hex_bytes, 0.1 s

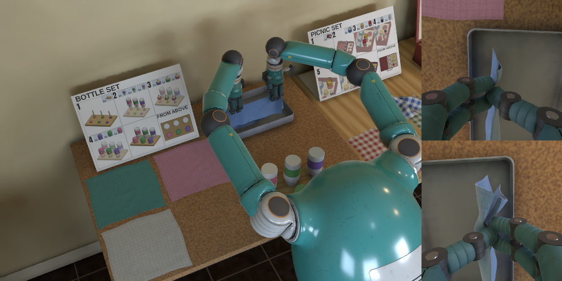R 168 1262 1405, -1 100 4, 39 4 -92, 0, tips 0 -3 141, 12 6 144, -12 7 144. L 13 1263 1343, -1 100 4, -38 -4 93, 0, tips 0 3 142, 12 -6 144, -12 -6 144. Base. Camera 1405, -4 73 68, 100 6 0

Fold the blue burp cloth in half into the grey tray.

8017D08457F77F8804FFF800800800800800800800800800800832841800800800FFF800800800800800800800800800800800800
